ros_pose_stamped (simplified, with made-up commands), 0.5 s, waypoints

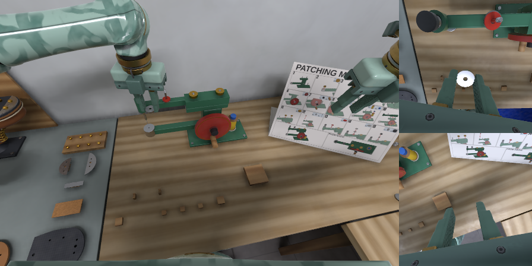R 422 -342 324, 21 0 -98, 0 -100 0, 35. L 478 137 273, -1 0 -100, -7 -100 0, 26. Base. Head 0 52. Camera 129 0 603, 61 0 -79, 0 -100 0
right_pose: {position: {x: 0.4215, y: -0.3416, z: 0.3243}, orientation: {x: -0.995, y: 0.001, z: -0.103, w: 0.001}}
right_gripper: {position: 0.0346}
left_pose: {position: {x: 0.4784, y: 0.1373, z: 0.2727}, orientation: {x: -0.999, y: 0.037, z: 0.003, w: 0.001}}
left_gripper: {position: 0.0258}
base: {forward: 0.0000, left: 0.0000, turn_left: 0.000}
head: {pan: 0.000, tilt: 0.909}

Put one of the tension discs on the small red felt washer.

right_pose: {position: {x: 0.4215, y: -0.3416, z: 0.3242}, orientation: {x: -0.995, y: -0.006, z: -0.104, w: -0.001}}
left_pose: {position: {x: 0.5619, y: 0.1090, z: 0.2887}, orientation: {x: -0.999, y: 0.041, z: -0.002, w: -0.003}}
left_gripper: {position: 0.0000}
base: {forward: 0.0000, left: -0.0001, turn_left: 0.000}
head: {pan: 0.013, tilt: 0.909}
